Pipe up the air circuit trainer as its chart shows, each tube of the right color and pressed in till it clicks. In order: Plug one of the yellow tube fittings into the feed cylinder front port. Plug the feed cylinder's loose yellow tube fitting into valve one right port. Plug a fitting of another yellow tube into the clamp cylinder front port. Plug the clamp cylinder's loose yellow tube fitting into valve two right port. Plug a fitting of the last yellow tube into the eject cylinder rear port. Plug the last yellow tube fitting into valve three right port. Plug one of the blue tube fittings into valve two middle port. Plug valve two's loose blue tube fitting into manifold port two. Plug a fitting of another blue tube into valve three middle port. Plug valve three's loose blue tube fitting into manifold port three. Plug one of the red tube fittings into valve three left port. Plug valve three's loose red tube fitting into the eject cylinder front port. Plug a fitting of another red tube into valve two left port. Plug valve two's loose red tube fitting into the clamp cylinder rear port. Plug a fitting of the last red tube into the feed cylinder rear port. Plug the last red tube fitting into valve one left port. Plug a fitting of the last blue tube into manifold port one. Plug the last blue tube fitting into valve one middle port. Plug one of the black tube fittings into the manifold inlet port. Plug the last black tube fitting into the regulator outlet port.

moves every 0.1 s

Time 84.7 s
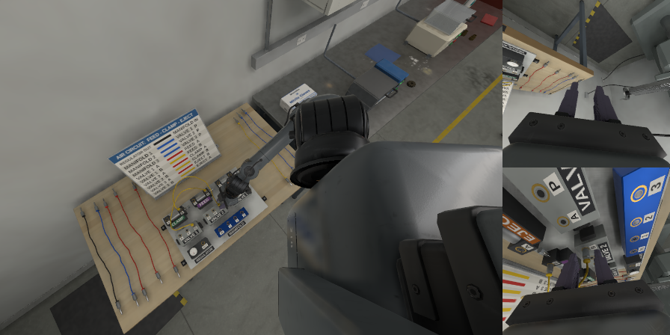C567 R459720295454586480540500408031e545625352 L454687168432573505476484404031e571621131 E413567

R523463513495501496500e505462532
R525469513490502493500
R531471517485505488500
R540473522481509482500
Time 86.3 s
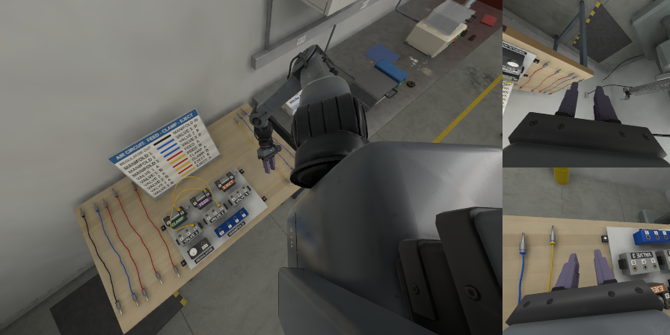C567 R523716336521573435426469441031e542598371 L454688168432573505476484404031e571621131 E413567

R537520524507503473500
R529516518508500479500e479525489
R519515510505498488500e483516492
R508514501502498496500
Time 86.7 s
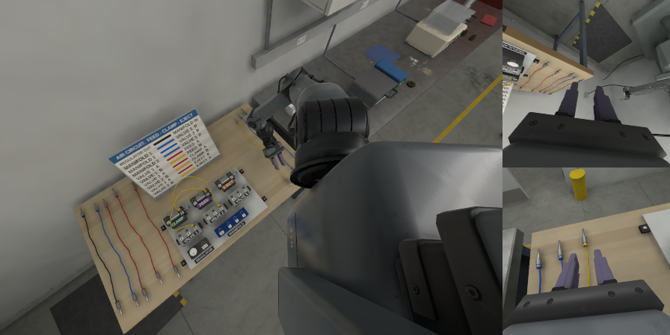C567 R536723344542568440419499442031e534610366 L454687168432573505476484404031e571621131 E413567

R504511498
R502507498
R501503500
hold
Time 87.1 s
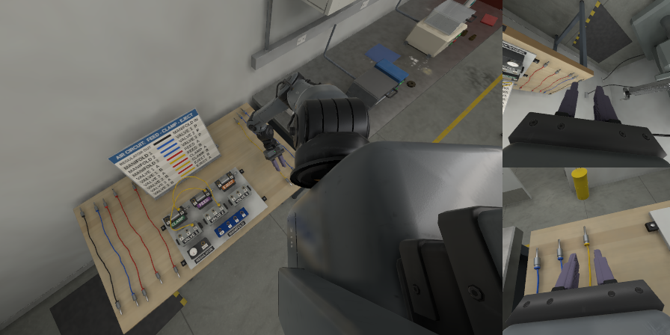C567 R537726343543568441419500441031e533613364 L454687168432573505476484404031e571621131 E413567

hold
R510507484494499495500
R519514471489499491500e473533474
R516518471492499494500e474528476
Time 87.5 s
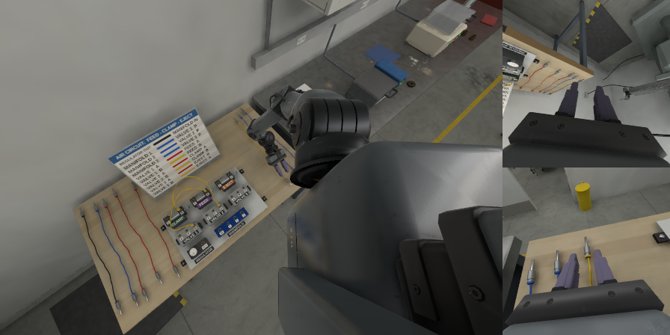C567 R542730335548558435420500440031e528620359 L454687168432573505476484404031e571621131 E413567

R510518485e486517483
R507514494e493511489
R503509496e495507493
R500504498e497503497
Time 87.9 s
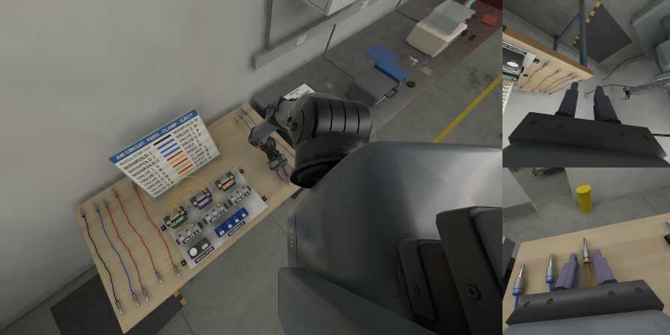C567 R544736332549558435420500440031e523626353 L454688168432573505476484404031e571621131 E413567

Re499501500
hold
R500500501500500500469
hold
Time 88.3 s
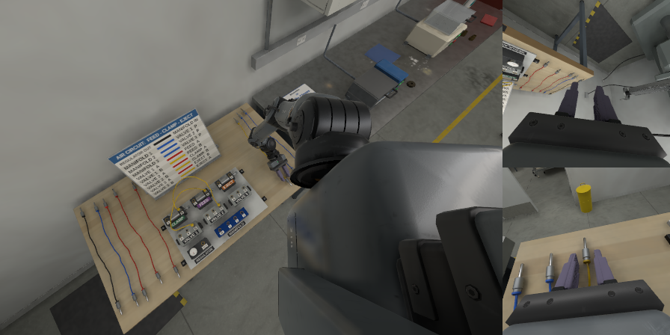C567 R544736332549558435420500440031e523626353 L454688168432573505476484404031e571621131 E413567

hold
hold
hold
hold
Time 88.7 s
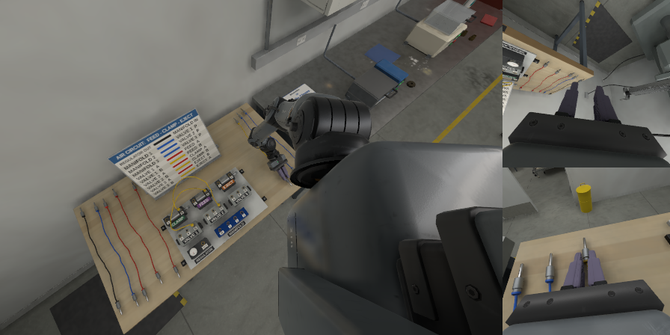C567 R544736332549558435420500440012e523626353 L454688168432573505476484404031e571621131 E413567

hold
hold
R501488500
R499476500500499501500
R488472504499494507500
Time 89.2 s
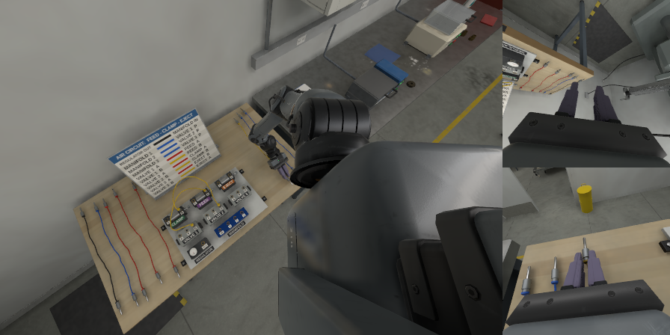C567 R544729332549559436421499438012e527620359 L454688168432573505476484404031e570621131 E413567

R474472504498489514500
R462469503499485521500
R455465503501483525500
R450463501503484528500
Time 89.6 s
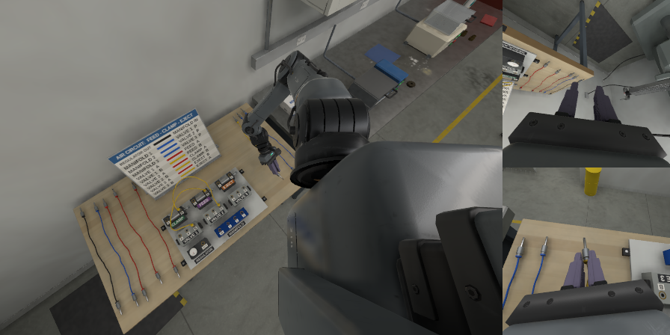C567 R526715334541575448442477422012e532600372 L454688168432573505476484404031e570621131 E413567

R447464498505486529500
R445466495506488530500
R443468493508490531500
R441470492510491531500
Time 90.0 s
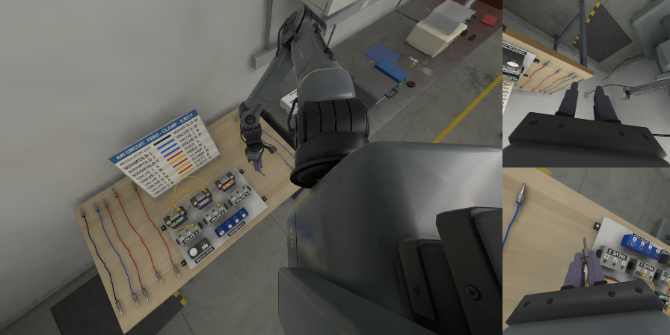C567 R502701332510592463471467410012e531576379 L454688168432573505476484404031e571621131 E413567

R439472491512493532500
R438477489514495532500
R437483487516497532500
R435493485518499531500
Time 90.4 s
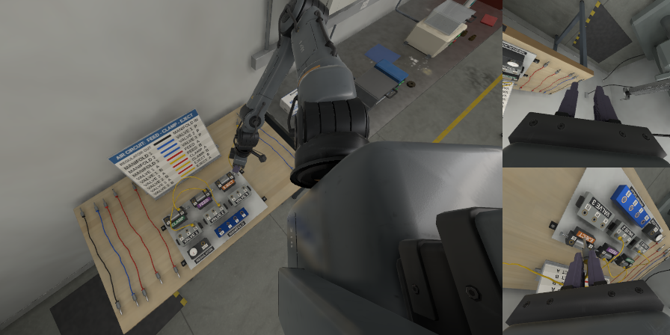C567 R474691328467593484491481402012e530568379 L454688168432573505476484404031e571621131 E413567

R437502485519503529500
R449512488516506521500e509568486
R466522491513507513500e507567480
R481533495508505507500
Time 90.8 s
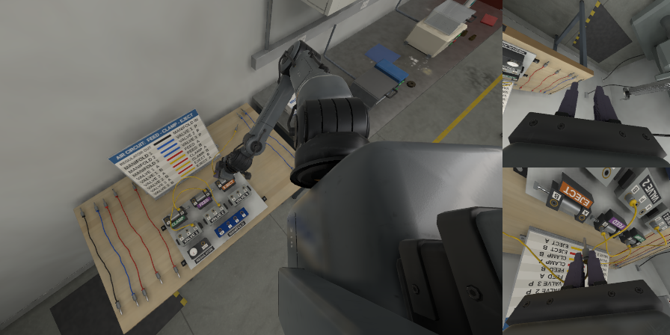C567 R455697323443582508486499401012e533594374 L454688168432573505476484404031e571621131 E413567

R495541497
R500535499
R501523499
R498514500
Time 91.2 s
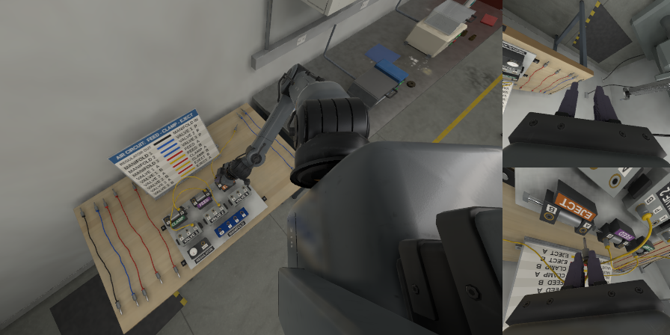C567 R454710323442581509485501401012e535608368 L454688168432573505476484404031e571621131 E413567

R497508501
R497503501
hold
hold
hold
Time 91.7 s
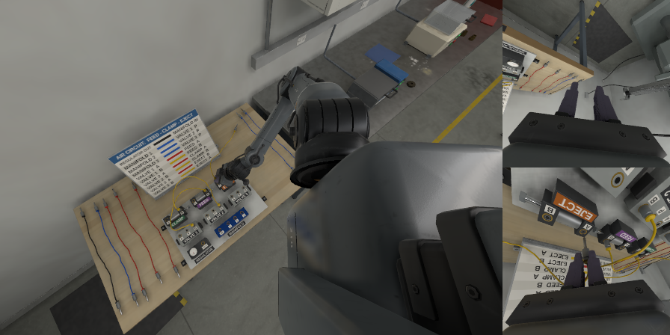C567 R453711323442581509485501401012e534609367 L454688168432573505476484404031e571621131 E413567

R500505500
R500509500499500499500
R501508500
R500506500
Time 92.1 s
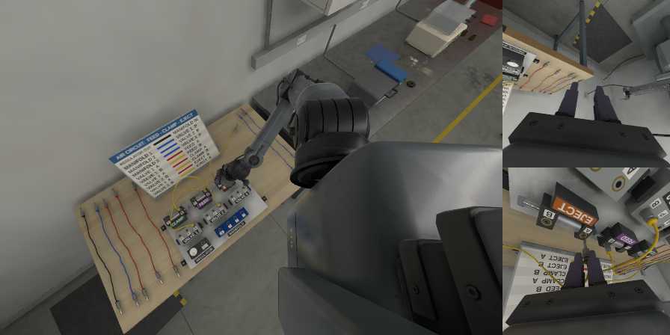C567 R453714323443582508485500401012e534610366 L454688168432573505476484404031e571621131 E413567

R500507500
R500507500
R500504500
hold
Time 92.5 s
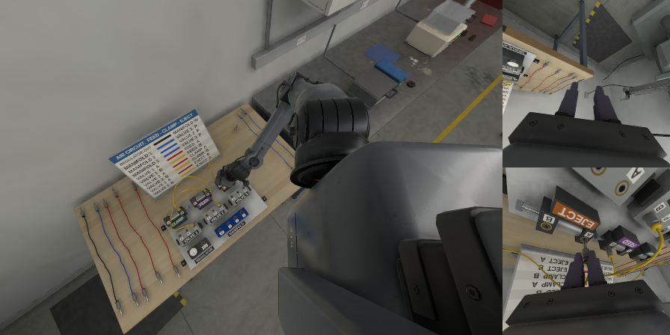C567 R453717324443582509485500401012e534612365 L454688168432573505476484404031e571621131 E413567

hold
R500510499
R500520499
R501524499
